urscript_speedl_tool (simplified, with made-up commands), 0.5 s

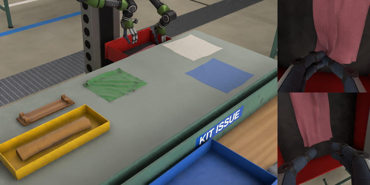R -30 933 2048, 25 93 -27, 64 -37 -67, 31, tips 0 -25 146, 12 23 146, -12 23 147. L 161 1012 2166, 0 100 0, -71 0 70, 0, tips 0 4 145, 12 -5 147, -12 -3 146. Base. Camera 1724, 1 54 84, 100 -2 0

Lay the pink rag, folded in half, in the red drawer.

right: speedl(in_tool([0.000, 0.000, 0.000, 0.00, 0.00, 0.00]), a=5)
right: rq_move(192)
right: set_thumb([0.000, 0.000, 0.000])
right: set_index([0.000, 0.000, 0.000])
right: set_middle([0.000, 0.000, 0.000])
left: speedl(in_tool([0.000, 0.000, 0.000, 0.00, 0.00, 0.00]), a=5)
left: rq_move(255)
left: set_thumb([0.000, 0.000, 0.000])
left: set_index([0.000, 0.000, 0.000])
left: set_middle([0.000, 0.000, 0.000])
set_base([0.000, 0.000, 0.000])
